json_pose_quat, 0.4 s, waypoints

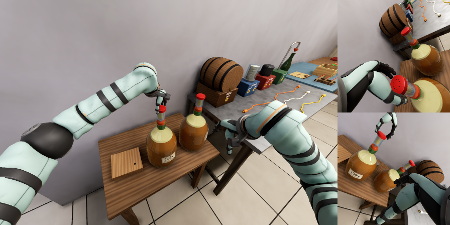R 385 -256 1041, 0 0 -100, 100 0 0, 81, tips 13 -10 103, 18 89 104, 3 90 105. L 590 -62 1058, 0 0 -100, -88 47 0, 57, tips 11 -4 105, 19 -73 106, 3 -73 106. Base. Camera 145 -17 1388, 77 -14 -63, -17 -99 2
{"right": {"position": [0.385, -0.256, 1.041], "rotation": [0.002, -0.707, -0.707, 0.001], "gripper": 0.081, "thumb": [0.013, -0.010, 0.103], "index": [0.018, 0.089, 0.104], "middle": [0.003, 0.090, 0.105]}, "left": {"position": [0.590, -0.062, 1.058], "rotation": [0.000, -0.512, 0.859, 0.000], "gripper": 0.057, "thumb": [0.011, -0.004, 0.105], "index": [0.019, -0.073, 0.106], "middle": [0.003, -0.073, 0.106]}, "base": [0.000, 0.000, 0.000]}

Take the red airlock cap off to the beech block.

{"right": {"position": [0.386, -0.256, 1.041]}, "left": {"position": [0.589, -0.061, 1.072], "rotation": [-0.001, -0.516, 0.857, 0.002], "gripper": 0.063, "thumb": [0.013, -0.002, 0.105], "index": [0.018, -0.077, 0.106], "middle": [0.003, -0.077, 0.105]}, "base": [0.000, 0.000, -0.001]}
